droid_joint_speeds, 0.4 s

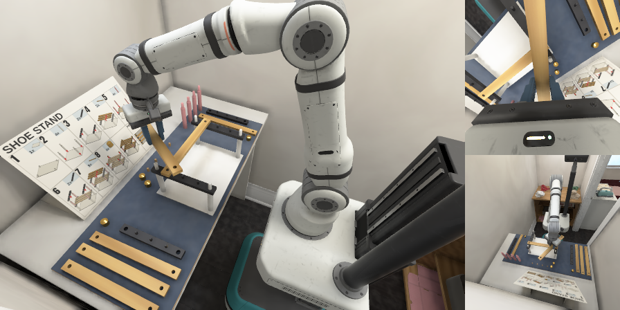R joints -5 16 99 0 65 39, 558 44 1101, 0 0 -100, 56 83 0, 27. Torso joints 503. Base. Camera 198 428 1572, 20 -64 -74, -93 -35 6

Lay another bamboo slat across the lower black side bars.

[0.23, -0.28, 0.18, -0.01, 0.10, 0.48, 0.84, 0.000, 0.000, 0.000, 0.000]
